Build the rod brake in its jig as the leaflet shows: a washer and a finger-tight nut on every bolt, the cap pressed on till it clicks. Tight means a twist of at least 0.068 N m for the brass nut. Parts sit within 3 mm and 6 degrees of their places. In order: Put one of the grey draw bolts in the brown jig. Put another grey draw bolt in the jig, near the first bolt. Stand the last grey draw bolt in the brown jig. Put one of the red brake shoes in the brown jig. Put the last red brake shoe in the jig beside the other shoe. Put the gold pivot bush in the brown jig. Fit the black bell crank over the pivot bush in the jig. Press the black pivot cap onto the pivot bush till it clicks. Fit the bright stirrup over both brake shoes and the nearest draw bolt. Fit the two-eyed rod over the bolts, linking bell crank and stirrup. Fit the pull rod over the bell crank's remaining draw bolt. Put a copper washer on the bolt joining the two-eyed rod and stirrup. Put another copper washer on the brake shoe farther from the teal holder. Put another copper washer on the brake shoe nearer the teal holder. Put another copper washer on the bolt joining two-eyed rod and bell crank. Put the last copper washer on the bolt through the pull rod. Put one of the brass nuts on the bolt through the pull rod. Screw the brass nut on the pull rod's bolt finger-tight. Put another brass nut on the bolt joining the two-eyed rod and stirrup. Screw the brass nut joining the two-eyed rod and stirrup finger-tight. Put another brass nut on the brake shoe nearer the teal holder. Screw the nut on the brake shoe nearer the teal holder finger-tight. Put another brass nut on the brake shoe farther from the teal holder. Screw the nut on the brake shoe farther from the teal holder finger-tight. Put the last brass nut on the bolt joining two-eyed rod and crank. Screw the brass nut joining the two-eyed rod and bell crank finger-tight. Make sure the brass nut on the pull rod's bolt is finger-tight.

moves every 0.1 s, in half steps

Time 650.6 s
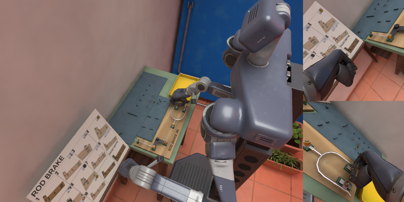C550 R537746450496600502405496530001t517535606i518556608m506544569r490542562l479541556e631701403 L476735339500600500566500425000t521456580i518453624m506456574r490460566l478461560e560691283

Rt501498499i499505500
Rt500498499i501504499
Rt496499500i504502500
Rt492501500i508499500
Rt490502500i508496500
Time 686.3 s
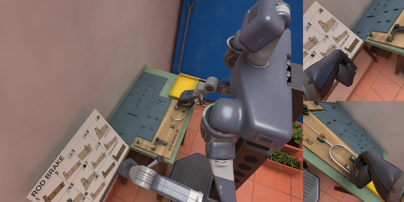C550 R549746445500600500404500529001t517534606i519556607m506543573r490540565l479539559e646693411 L476736339500600500566500425000t521456580i518453624m506456574r490460566l478461560e560691283

Rt501504499i501497498m500500497
Ri501496499m500500497r500500497l501500497
Rm500500497r500500497
Rt500503499i500496498m500500497l500500498
Rm500500497r500500497l500501498
Rm500500497
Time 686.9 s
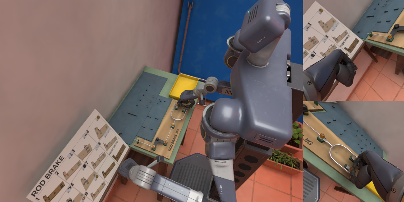C550 R549746445500600500404500529000t518535606i519556608m506544568r490540560l479540554e646693411 L476736339500600500566500425000t521456580i518453624m506456574r490460566l478461560e560691283

hold
Rm500501498r500501499l500501499
hold
hold
Rm500500499r500501499l500501499
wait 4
Rt500502499i500499499m500500501r500500501l500500501
Rt500498500i500504500m500500502r500500502l500500502
Rt499498500i501505500m500500503r500499503l500499502
Rt496498500i504503500m500500503l501499502
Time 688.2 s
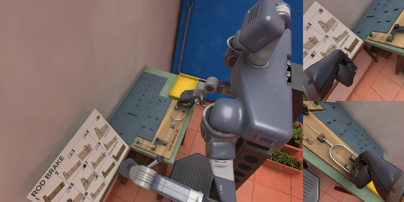C550 R549746445500600500404500529002t518534606i519558608m507544566r490542559l478542553e646693411 L477735339500600500566500425000t521456580i518453624m506456574r490460566l478461560e560691283

Rt493500500i507500500m500500503r500500502
Rt491501500i508497500r500500502l500500502
Rt494502500i505496500m500500502
Rt498504500i501495500r500500502l500500501
Rt503506499i497493499
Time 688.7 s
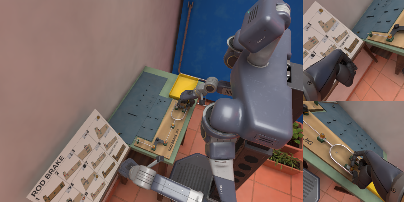C550 R549746445500600500404500529001t508535606i527556608m507544570r490541563l478541556e646693411 L476735339500600500566500425000t521456580i518453624m506456574r490460566l478461560e560691283

Rt505507499i496493498m500500501l501500501
Rt505504499
Ri497496498
Rt505503498
Rt505503498i496496497
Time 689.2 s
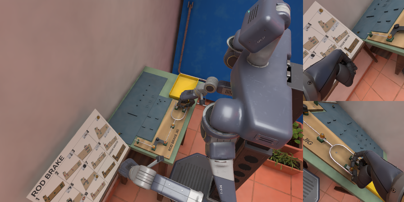C550 R549746445500600500404500529000t511537606i525554609m506544571r490541563l479541557e646693411 L476735339500600500566500425000t521456580i518453624m506456574r490460566l478461560e560691283

Rt506503498i496496497m500500501r500500501
Rt506503498i496496497
Rt506504498i497496497
hold
hold
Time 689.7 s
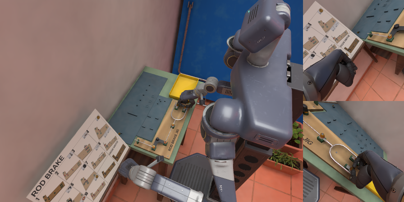C550 R549746445500600500404500529000t517535606i519555609m506544572r490541564l479541557e646693411 L476735339500600500566500425000t521456580i518453624m506456574r490460566l478461560e560691283

Rt502499499i500501499
Rt502498499i499504499
Rt501497499i499505499
Rt498498500i502503500
Rt494500500i506501500
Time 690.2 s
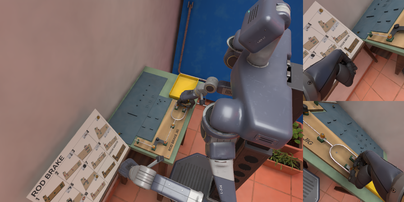C550 R549746445500600500404500529005t518532605i519560608m507544572r490541564l479541557e646693411 L476735339500600500566500425000t521456580i518453624m506456574r490460566l478461560e560691283

Rt491502500i509498500
Rt491502500i507497500
Rt495503500i503495500
Rt500505500i498494499
Rt505507499i496492498
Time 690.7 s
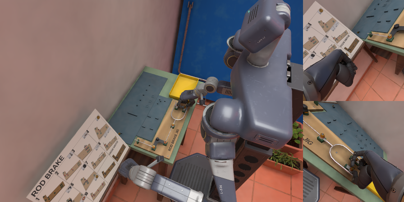C550 R549746445500600500404500529000t508536606i527555608m507544572r490541564l479541557e646693411 L476735339500600500566500425000t521456580i518453624m506456574r490460566l478461560e560691283

Rt506505499i496494498
hold
hold
Rt505503498i497496497
Rt505503498i496496497
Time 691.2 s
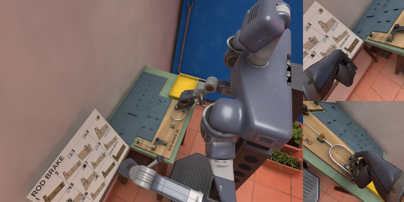C550 R549746445500600500404500529000t511537606i525554608m507544572r490541564l479541557e646693411 L476735339500600500566500425000t521456580i518453624m506456574r490460566l478461560e560691283

Rt506503498
Rt507504498i497496497
Ri498496497
Rt505505497
Rt502500500i499500500
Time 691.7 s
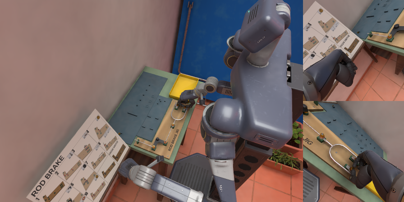C550 R549746445500600500404500529000t517535606i519556608m507544572r490541564l479541557e646693411 L477735339500600500566500425000t521456580i518453624m506456574r490460566l478461560e560691283

Rt502499500i499503500
Rt501497500i499505500
Rt500498499i501504499
Rt495499499i504502499
Rt492501500i508498500
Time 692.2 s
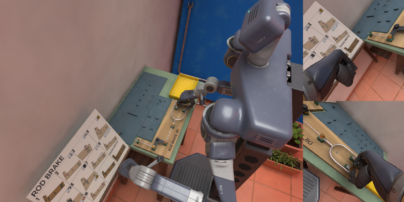C550 R549746445500600500404500529005t517532606i520561608m507544572r490541564l479541557e646693411 L476735339500600500566500425000t521456580i518453624m506456574r490460566l478461560e560691283

R501500502t490502500i508496500
Rt494503500i505496500
Rt499504499i500495499
Rt504506499i497494498
Rt505507499i496493498
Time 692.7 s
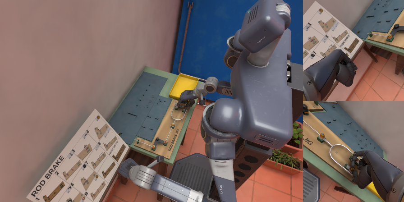C550 R549746445500600500404500529000t510537605i526554607m507544572r490541564l479541557e646693411 L476735339500600500566500425000t521456580i518453624m506456574r490460566l478461560e560691283

Rt504504500
Rt504503499
Rt505503498i496496497
hold
Rt506503498i496497497
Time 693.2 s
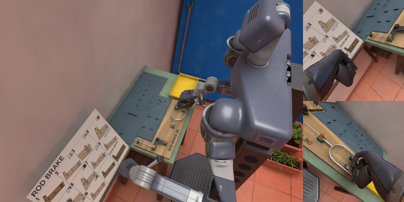C550 R549746445500600500404500529000t512537606i523554608m507544572r490541564l479541557e646693411 L476735339500600500566500425000t521456580i518453624m506456574r490460566l478461560e560691283

Rt507503498i497496498
Ri497496498
Rt507504498
Rt506504498
Rt504498500i499503500
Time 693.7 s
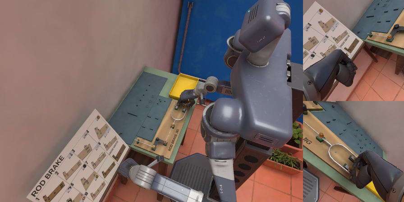C550 R549746446500600500404500529000t516536606i519555608m507544572r490541564l479541557e646693411 L477735340500600500566500425000t521456580i518453624m506456574r490460566l478461560e560691283

Rt503497500i499506500
hold
Rt498498500i503503500
Rt493500500i507500500
Rt490501500i509497500
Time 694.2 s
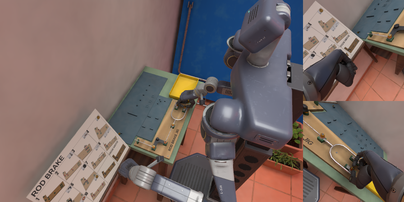C550 R549746445500600500404500529005t516533606i521560608m507544572r490541564l479541557e646693411 L476736339500600500566500425000t521456580i518453624m506456574r490460566l478461560e560691283

Rt492503500i507496500
Rt497503499i502495499
Rt502506499i498494498
Rt504507499i495493498
Rt505505499
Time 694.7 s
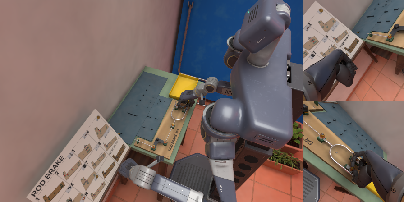C550 R549746445500600500404500529000t510538606i525554608m507544572r490541564l479541557e646693411 L476735339500600500566500425000t521456580i518453624m506456574r490460566l478461560e560691283

hold
Rt505503498
Rt505503498i497496497
Rt505503498i496496497
Rt506503498
